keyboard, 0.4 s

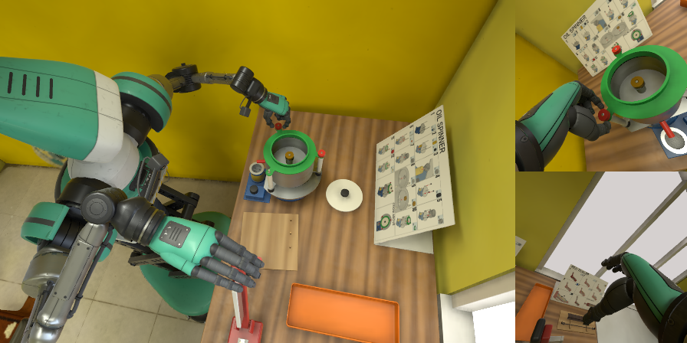R -92 558 147, 46 87 -19, 80 -50 -33, 96, tips 15 -12 123, 21 106 124, 4 106 125, -13 107 122, -28 104 102. L -1 899 699, 0 100 0, -99 0 11, 15, tips 14 -25 124, 15 -68 125, 6 -43 74, -10 -40 66, -21 -39 59. Base. Camera 1129, -7 86 50, 100 8 0

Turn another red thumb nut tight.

L> a1 r1 w1 q8 x1
